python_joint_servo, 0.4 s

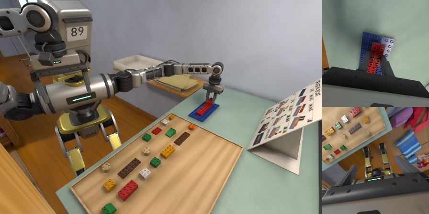R joints 158 20 -105 95 -27 98 -110, 271 -45 319, 0 0 -100, 0 -100 0, 110. L joints 88 96 -77 66 86 -99 -106, 272 683 52, 0 0 -100, 97 26 0, 30. Torso joints 216. Base. Camera 793 -50 563, -69 47 -56, 56 83 1
right.servo_j([2.749, 0.354, -1.841, 1.655, -0.476, 1.704, -1.924])
right.gripper.move(0.110)
left.servo_j([1.530, 1.678, -1.353, 1.147, 1.498, -1.735, -1.848])
left.gripper.move(0.030)
torso.move(0.216)
base.move(0.000, 0.000, 0.000)

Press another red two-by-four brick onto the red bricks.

right.servo_j([2.749, 0.353, -1.841, 1.657, -0.476, 1.702, -1.923])
left.servo_j([1.516, 1.682, -1.372, 1.150, 1.516, -1.707, -1.846])
left.gripper.move(0.001)
